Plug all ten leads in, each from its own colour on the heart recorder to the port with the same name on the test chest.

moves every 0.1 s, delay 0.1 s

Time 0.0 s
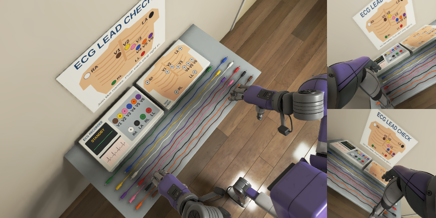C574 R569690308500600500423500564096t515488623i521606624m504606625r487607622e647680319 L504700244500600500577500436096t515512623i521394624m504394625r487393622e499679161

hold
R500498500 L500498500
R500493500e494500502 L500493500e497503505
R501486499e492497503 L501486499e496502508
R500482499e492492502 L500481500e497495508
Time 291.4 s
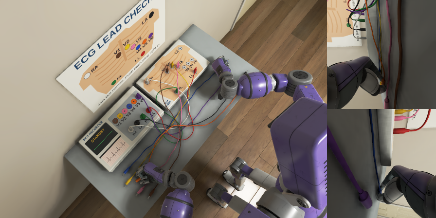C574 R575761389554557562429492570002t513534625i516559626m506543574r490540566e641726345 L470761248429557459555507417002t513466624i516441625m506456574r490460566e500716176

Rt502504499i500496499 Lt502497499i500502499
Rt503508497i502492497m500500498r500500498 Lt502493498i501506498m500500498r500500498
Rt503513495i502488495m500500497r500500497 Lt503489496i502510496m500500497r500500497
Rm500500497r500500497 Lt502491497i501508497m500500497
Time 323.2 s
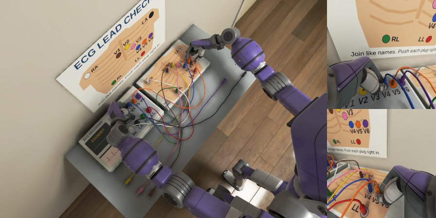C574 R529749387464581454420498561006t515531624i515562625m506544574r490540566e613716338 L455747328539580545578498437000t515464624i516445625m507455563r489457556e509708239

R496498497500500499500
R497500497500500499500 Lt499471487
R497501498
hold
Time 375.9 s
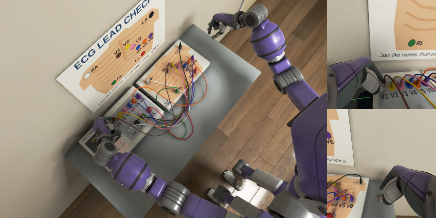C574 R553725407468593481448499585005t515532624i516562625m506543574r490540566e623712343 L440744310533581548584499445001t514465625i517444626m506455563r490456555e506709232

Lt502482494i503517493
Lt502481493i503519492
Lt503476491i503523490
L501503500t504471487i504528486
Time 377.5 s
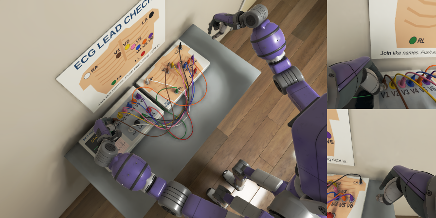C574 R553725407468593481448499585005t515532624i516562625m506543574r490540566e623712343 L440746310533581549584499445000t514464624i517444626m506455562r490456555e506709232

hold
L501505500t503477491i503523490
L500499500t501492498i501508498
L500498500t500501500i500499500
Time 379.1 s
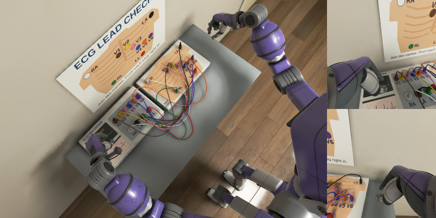C574 R553725407468593481448499585005t515532624i516562625m506543574r490540566e623712343 L441723284524591534582500442006t515469625i516438626m507457573r490460565e502712214

L504493485496502502500
L502497494
Lm500499501
hold
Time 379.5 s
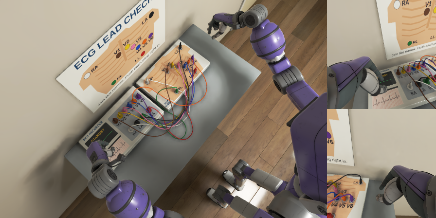C574 R553725407468593481448499585005t515532624i516562625m506543574r490540566e623712343 L443721278521593529581500441006t515469625i516438626m507457574r490460566e502712208

hold
hold
hold
hold
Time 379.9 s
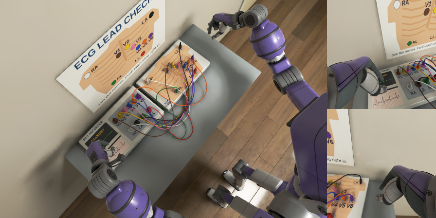C574 R553725407468593481448499585005t515532624i516562625m506543574r490540566e623712343 L443721278522593529581500441006t515469625i516438626m507456575r490460566e502712208

hold
hold
hold
hold
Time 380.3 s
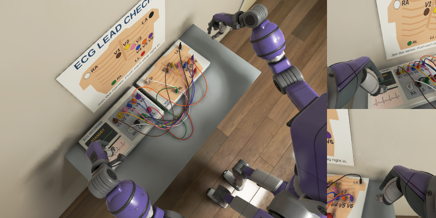C574 R553725407468593481448499585005t515532624i516562625m506543574r490540566e623712343 L443721278522593529581500441006t515469625i516438626m507456575r490460566e502712208

done
